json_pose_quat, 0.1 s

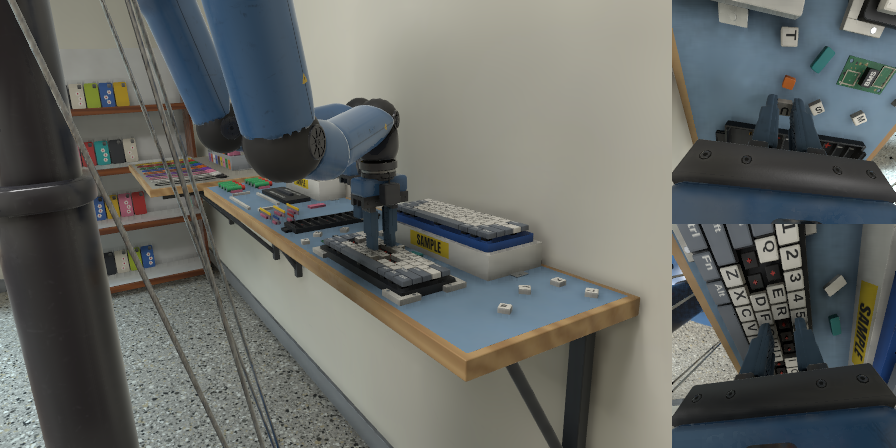R 405 36 43, 0 0 -100, 100 0 0, 27. L 495 257 42, 0 0 -100, -100 0 0, 18. Base. Camera -61 -722 319, 43 87 -26, 89 -45 -6
{"right": {"position": [0.405, 0.036, 0.043], "rotation": [0.000, 0.709, 0.706, -0.001], "gripper": 0.027}, "left": {"position": [0.495, 0.257, 0.042], "rotation": [0.000, -0.706, 0.708, 0.001], "gripper": 0.018}, "base": [0.000, 0.000, 0.000]}

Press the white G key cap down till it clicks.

{"right": {"position": [0.408, 0.033, 0.061], "rotation": [0.001, 0.708, 0.706, -0.001]}, "left": {"position": [0.496, 0.257, 0.041], "gripper": 0.014}}
